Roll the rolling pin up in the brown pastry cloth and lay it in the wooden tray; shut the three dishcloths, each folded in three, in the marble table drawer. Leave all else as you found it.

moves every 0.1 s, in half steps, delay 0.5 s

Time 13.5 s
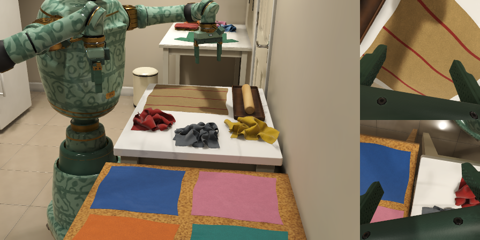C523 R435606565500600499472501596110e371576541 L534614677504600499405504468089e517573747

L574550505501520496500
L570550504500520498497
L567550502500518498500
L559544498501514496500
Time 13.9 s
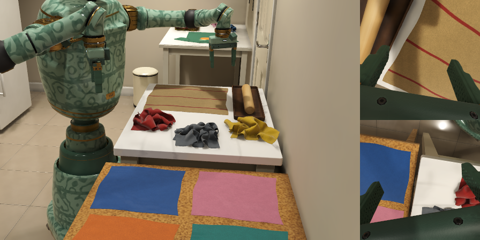C523 R435606565500600499472501596110e371576541 L550620680505600500401504484082e517579744

L545536498501512496500
L531524497500510498500
L517512497
hold
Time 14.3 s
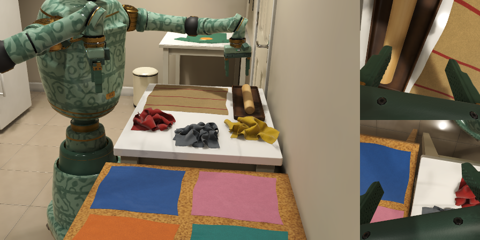C523 R435606565500600499472501596110e371576541 L567631681505600500400505500076e518587737

hold
hold
hold
hold
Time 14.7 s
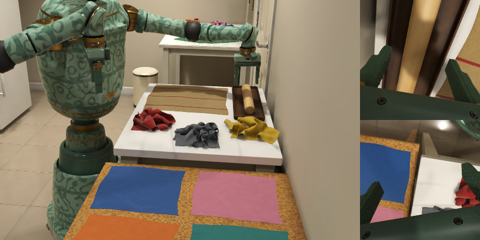C523 R435606565500600499472501596110e371576541 L577639682506600500401506510076e519590728

L500498498
L500496498
hold
hold
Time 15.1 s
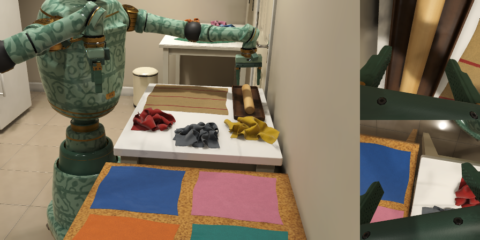C523 R435606565500600499472501596110e371576541 L578640681506600500401506510076e519590728

hold
L498510502
L498520500498500500497
L500532500
L500540500500500500500
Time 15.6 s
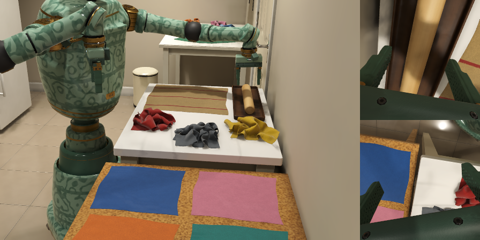C523 R435606565500600499472501596110e371576541 L578640681506600500401506510076e519590727

L500542500
L500542500
L500538500
L500534500
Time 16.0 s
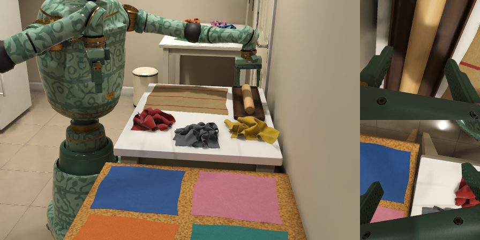C523 R435606565500600499472501596110e371576541 L578643681506600499401507510073e519591728

L500524500500500502500
L500516500
L500510500
hold
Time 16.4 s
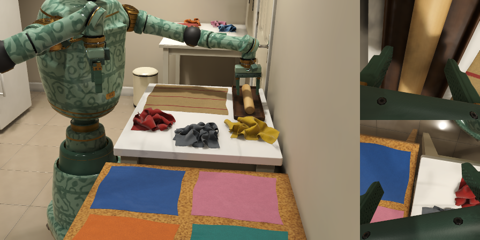C523 R435606565500600499472501596110e371576541 L578652681506600499401506510073e518595726

hold
hold
L498498500500500500460
L498498500500500500460
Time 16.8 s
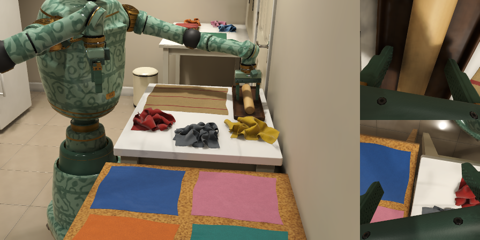C523 R435606565500600499472501596110e371576541 L578658681505600499401505510073e517598724

L500498500500500500460
L500500502500500500460
hold
hold
hold
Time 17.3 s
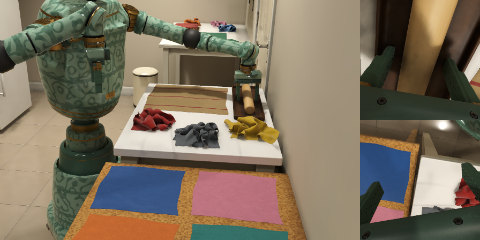C523 R435606565500600499472501596110e371576541 L578658681505600499401505510053e517598724

hold
L500486500
L498472502
L496458499
L494452501
L485454503500500502500
L479462506501500504500
L470470511501500506500
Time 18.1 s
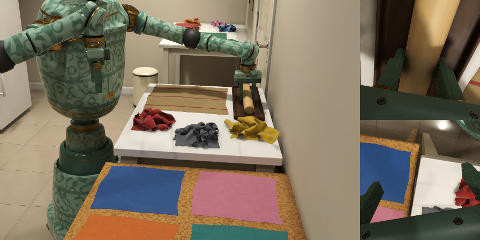C523 R435606565500600499472501596110e371576541 L578657681505600499401505510041e517598724

L464476510
L468482511499500504500
L474488510
L485494505
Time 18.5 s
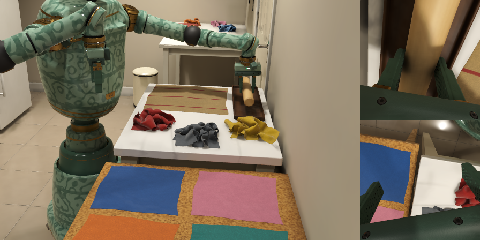C523 R435606565500600499472501596110e371576541 L577648681505600499401505510041e518594728

L494496501502500502500
hold
hold
L483498505
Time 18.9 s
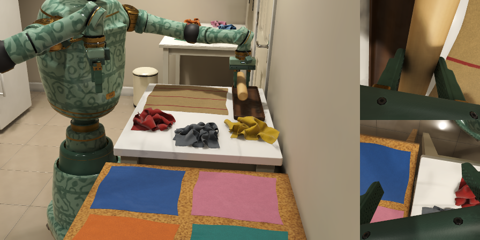C523 R435606565500600499472501596110e371576541 L570643683502600500401502510041e517593735

L464498510
L445498515
L432498516
L428498518
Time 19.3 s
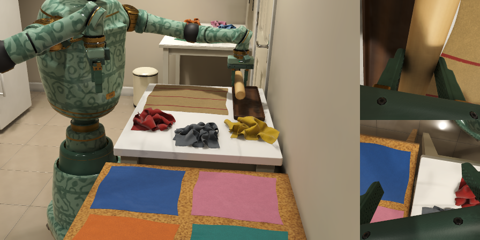C523 R435606565500600499472501596110e371576541 L568642684500600500401500510041e517593736

L428500518
L428500516
L430500514
L430500514
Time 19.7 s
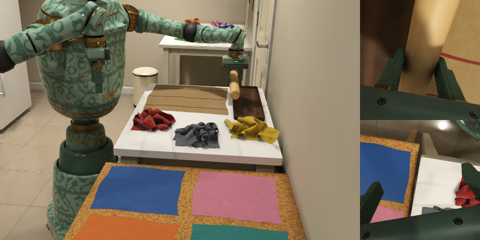C523 R435606565500600499472501596110e371576541 L561642686501600500401501510041e516593743

L430502514
L430502514
L433502513
L433502513498500500500
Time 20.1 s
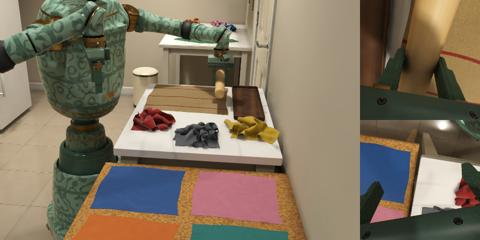C523 R435606565500600499472501596110e371576541 L545643689501600500401501510041e512593754

L435504513
L435506513
L435510511
L437518509
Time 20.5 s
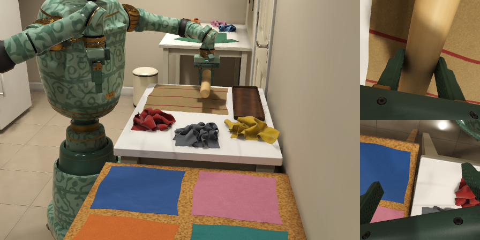C523 R435606565500600499472501596110e371576541 L530644693500600500401500510041e509592762

L441526510
L446532509
L452532508
L462524506
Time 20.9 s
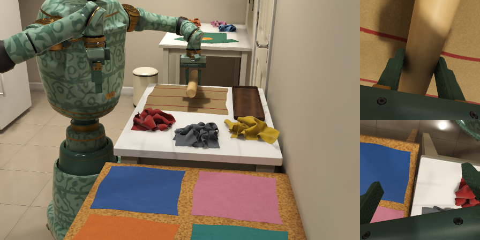C523 R435606565500600499472501596110e371576541 L516645696501600499401501510041e505591768

L473516503
L484508501
hold
hold
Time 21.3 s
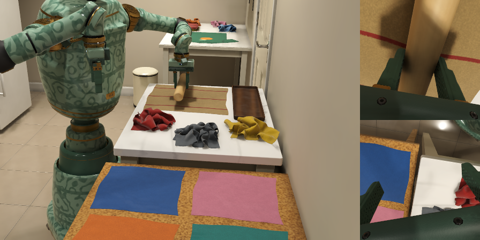C523 R435606565500600499472501596110e371576541 L503651698501600499400501510041e502593771

hold
L500500500
L500502500
L500504502
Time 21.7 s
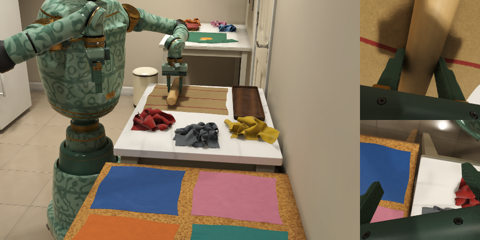C523 R435606565500600499472501596110e371576541 L496655699500600499401501510041e501595771

L500504502
L500502500500502500500
L500502500
L498504500
L498504500
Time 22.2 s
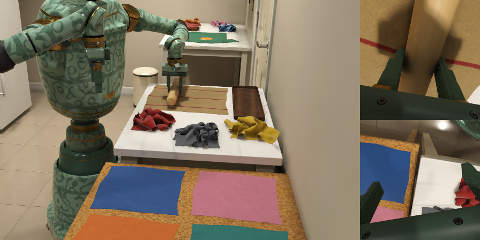C523 R435606565500600499472501596110e371576541 L496656698500600499401500510041e501595771

L500504500502500500500
L500504502
L498502502
L498504502
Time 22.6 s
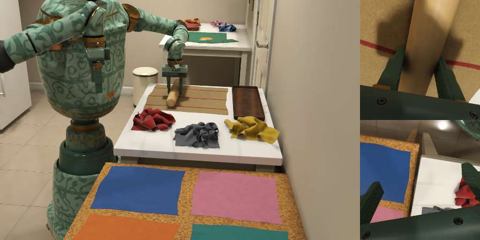C523 R435606565500600499472501596110e371576541 L497657699500600499401500511041e501596771

L500498500
hold
L500498500
hold
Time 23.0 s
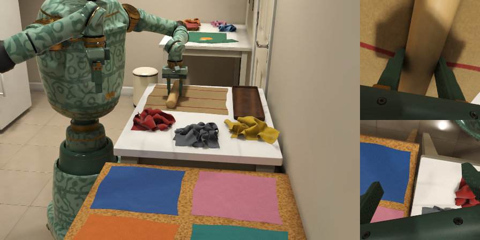C523 R435606565500600499472501596110e371576541 L497658698500600500401500511041e501597771

hold
hold
L500500502500500500510
hold
